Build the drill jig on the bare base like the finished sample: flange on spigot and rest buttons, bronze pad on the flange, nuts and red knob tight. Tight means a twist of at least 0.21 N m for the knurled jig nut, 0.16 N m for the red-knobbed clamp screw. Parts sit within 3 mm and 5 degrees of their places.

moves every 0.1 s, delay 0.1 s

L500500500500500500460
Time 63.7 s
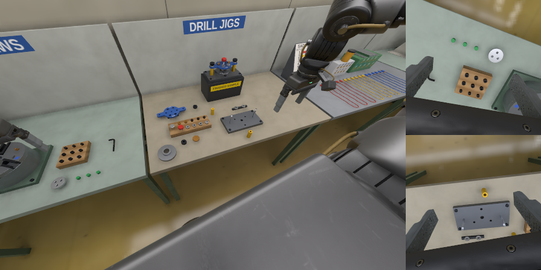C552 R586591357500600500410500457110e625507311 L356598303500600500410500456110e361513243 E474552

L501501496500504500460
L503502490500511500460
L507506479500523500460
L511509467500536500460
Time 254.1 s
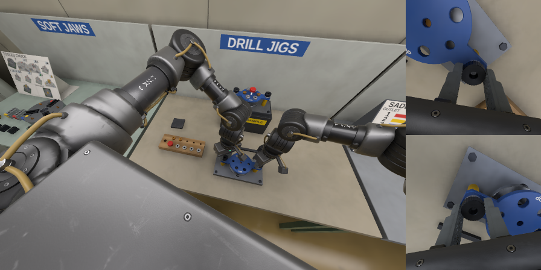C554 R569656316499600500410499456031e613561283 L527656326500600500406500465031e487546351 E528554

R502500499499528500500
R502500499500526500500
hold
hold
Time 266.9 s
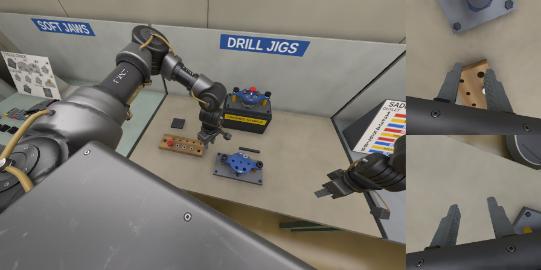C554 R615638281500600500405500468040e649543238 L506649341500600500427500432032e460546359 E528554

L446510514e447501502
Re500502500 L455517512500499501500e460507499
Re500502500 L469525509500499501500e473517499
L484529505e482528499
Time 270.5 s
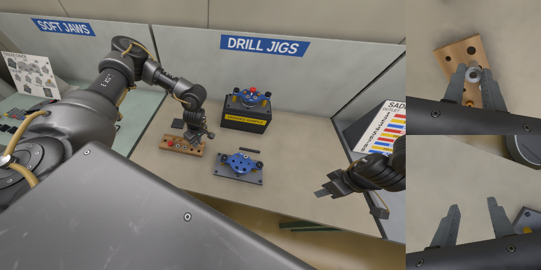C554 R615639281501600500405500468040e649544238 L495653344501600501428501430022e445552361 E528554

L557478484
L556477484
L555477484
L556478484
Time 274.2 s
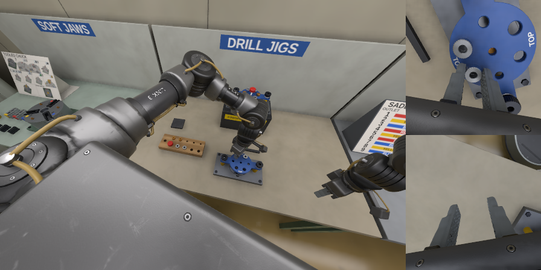C554 R615639281500600500405500468040e649544238 L545658330500600499428500430030e495557347 E528554

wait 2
L499496500
L499491500501500501500
L496480501
L490469502
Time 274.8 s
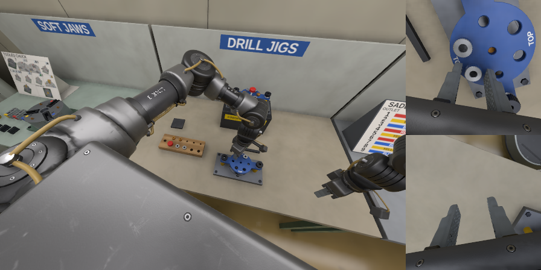C554 R615639281500600500405500468040e649544238 L545657330500600499429500430032e495556347 E528554

L476468506500499500500
L459480511
L446494515499498500500
L442502516
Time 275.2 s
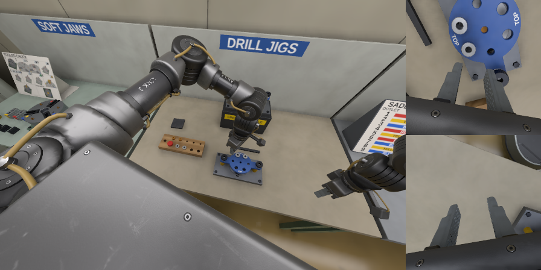C554 R615639281500600500405500468040e648544238 L537646332500600500429500430032e486549351 E528554

L441505516500498500500
L442505515
L442505515500498501500
L442505515e444500508
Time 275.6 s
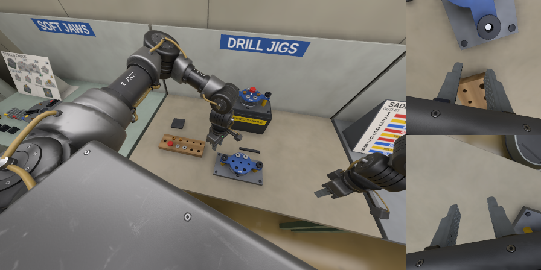C554 R615639281500600500405500468040e649544238 L515648338500600500431500428032e466549358 E528554

L442506515500498500500e442498505
L442506515500498500500
L444507515
L445509515
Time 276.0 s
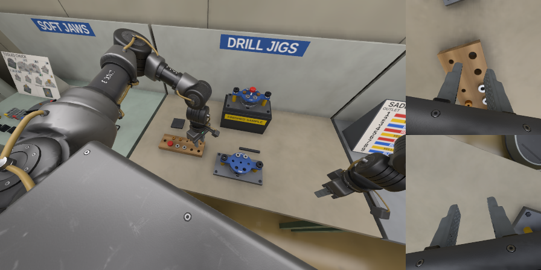C554 R615638281500600500405500468040e649544238 L493650344500600500432500426032e444548360 E528554

L454516512500499500500
L468525508
L482528505500499501500
L493524503
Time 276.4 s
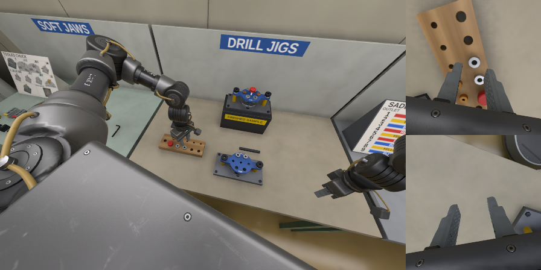C554 R615638281500600500405500468040e649544238 L476655348500600500433500426032e426552359 E528554

L499515501
L501508499
hold
hold
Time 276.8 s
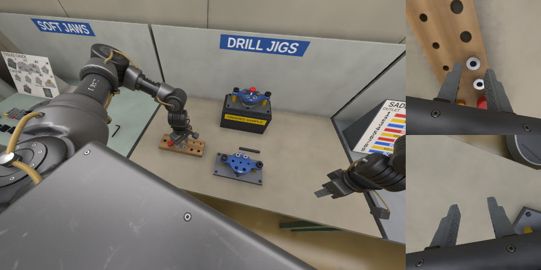C554 R615639281500600500405500468040e649544238 L473662349499600500433499425032e425557358 E528554

hold
L500504500
L500509501500500499500
L500515500
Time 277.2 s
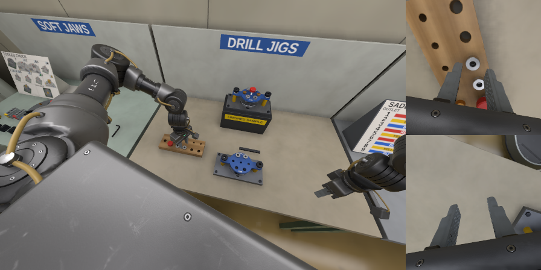C554 R615638281500600500405500468040e649544238 L474663349499600500433499425032e425557358 E528554

L500517501
L500517500
L500513500e504507500
L500507499e503503500
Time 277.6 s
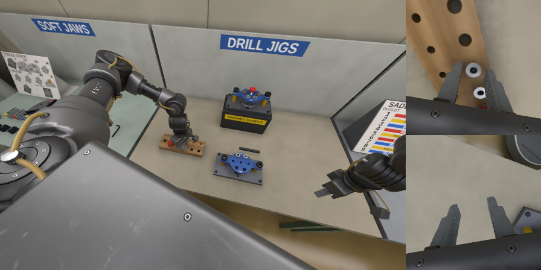C554 R615638281500600500405500468040e649544238 L474669349500600500433500425032e426562358 E528554

L500502500e502501500
hold
L500500500500500500468
hold
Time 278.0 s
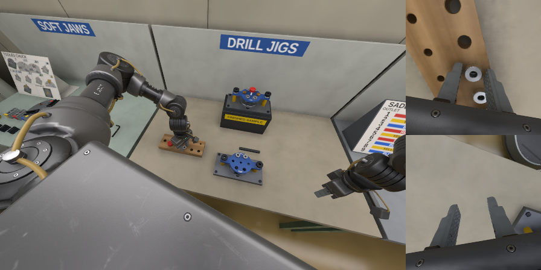C554 R615638281500600500405500468040e649544238 L473671349500600500433500425032e426563358 E528554

hold
hold
hold
hold
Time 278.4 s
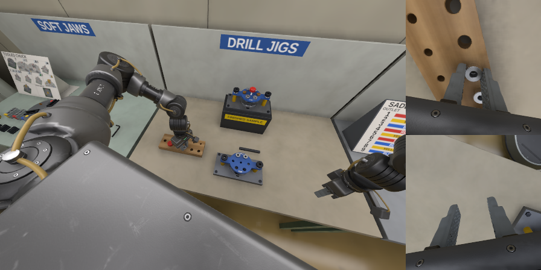C554 R615638281500600500405500468040e649544238 L474671349500600500433500425022e426563358 E528554

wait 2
L500493500
L500485500
L501473499
L505466497
L518463491
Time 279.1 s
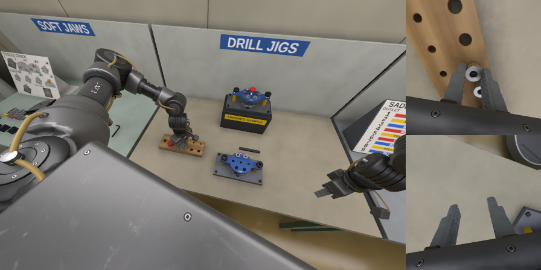C554 R615638281500600500405500468040e649544238 L474666349500600500433500425022e425559358 E528554

L532465483e531477507
Re500501500 L545471476e549480507
L551476474e557485505
L554480472500500500500e560489502
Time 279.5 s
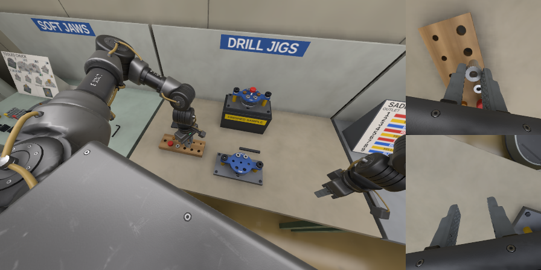C554 R615638281501600500405500468040e649544238 L484653344500600500434500425022e435551360 E528554

L553481472e560490498
L553481471e561489494
L553481472e561487490
L553481472e558487487
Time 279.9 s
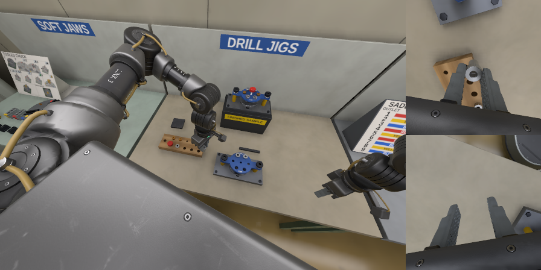C554 R615638281500600500405500468040e649544238 L504645333500600500434500425022e458547360 E528554

L554481472e557486483
L553482472
L552484473
L547495475
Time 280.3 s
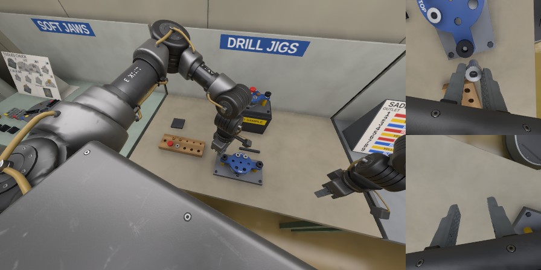C554 R615638281500600500405500468040e649544238 L524638323500600500434500425022e480541354 E528554

L539509479
L526524486
L514532492
L505531497
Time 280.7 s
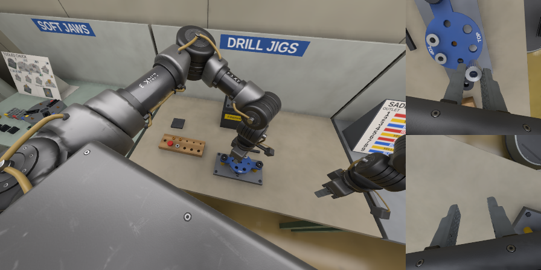C554 R615638281500600500405500468040e649544238 L540640315500600500434500425022e495544346 E528554

L501523499
L500512501
hold
hold
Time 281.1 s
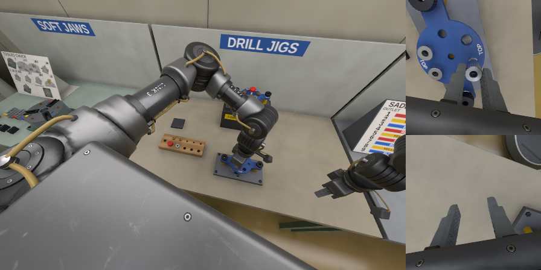C554 R615638281500600500405500468040e649544238 L541649314500600500434500425022e498552345 E528554

hold
hold
L499501500
L499502500
L498504500
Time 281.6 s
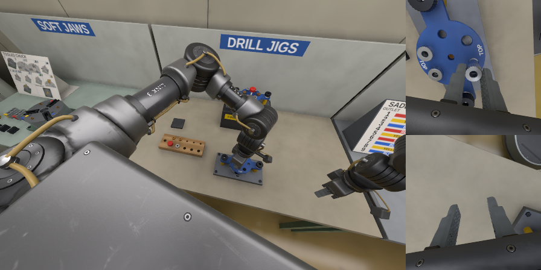C554 R615638281500600500405500468040e649544238 L541650314500600500434500425022e497552345 E528554

L499505500
L499506500
L500506500
L500506500
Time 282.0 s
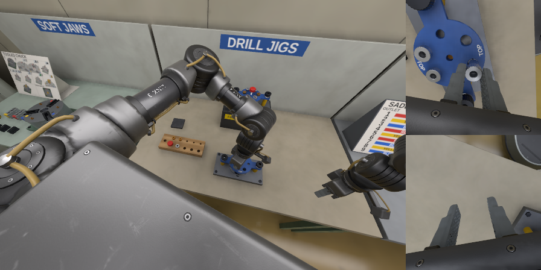C554 R615638281500600500405500468040e649544238 L541651314501600500434501425022e497553345 E528554

L500506500
L500506500
L499506500
L499506500
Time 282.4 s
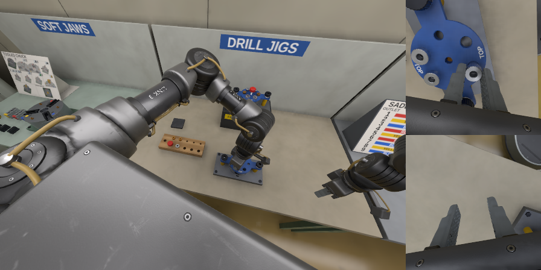C554 R615638281500600500405500468040e649544238 L541654314500600500434500425022e498555345 E528554

L500506500
L500506500
L500505500
L500504500
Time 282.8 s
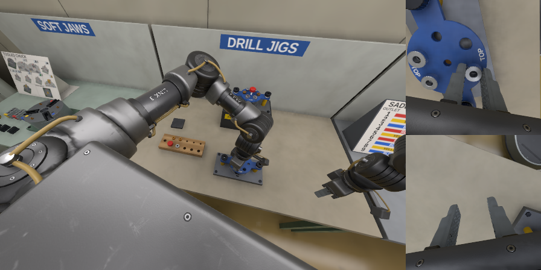C554 R615638281500600500405500468040e649544238 L541656314500600500434500425022e498557345 E528554

hold
hold
L500501500500500500510
hold
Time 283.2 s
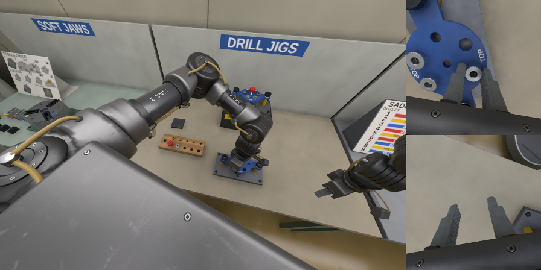C554 R615638281500600500405500468040e649544238 L541657314500600500434500425022e498558345 E528554

hold
hold
L499496499
L499490499500500501500
